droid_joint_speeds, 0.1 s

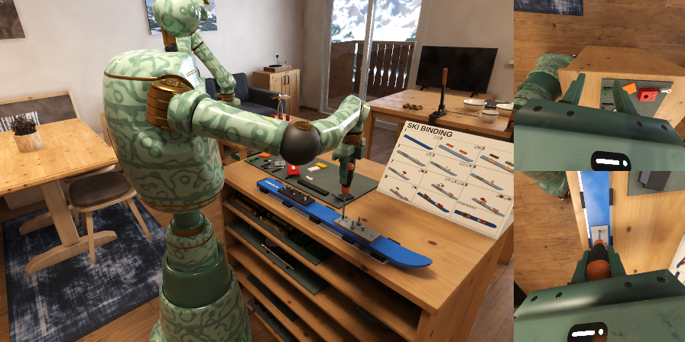R joints 77 31 -78 82 112 -112 138, 521 -180 200, 0 0 -100, 79 61 0, 29. L joints 11 122 -57 123 111 -41 -51, 209 522 184, 0 0 -100, 94 34 0, 50. Torso joints 438. Base. Camera 141 -987 653, 11 89 -44, 99 -15 -4

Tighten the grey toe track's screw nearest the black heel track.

[0.01, 0.03, 0.10, 0.08, 0.07, -0.15, -0.73, 0.81, 0.01, 0.02, -0.03, 0.02, -0.01, 0.03, -0.01, 0.54, 0.000, 0.000, 0.000, 0.00]
